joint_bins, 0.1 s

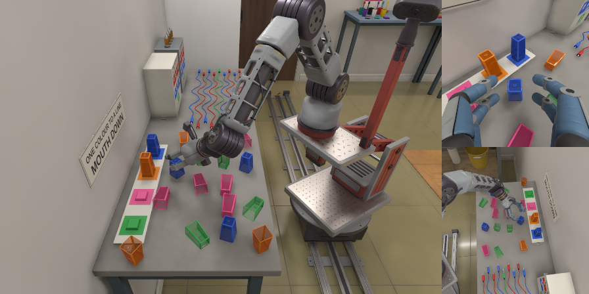R joints -17 40 98 -64 61 -139, 915 -19 95, 25 -74 -62, -95 -33 0, 58, tips 18 -37 147, 18 37 147, -18 38 147, -18 -38 147. Torso joints 382. Base. Camera 1152 667 680, -39 -69 -61, -87 50 0

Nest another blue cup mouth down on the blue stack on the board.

129 130 128 127 127 129 110 128 131 128 128 125 128 128 125 128 128 131 128 128 128 128 128
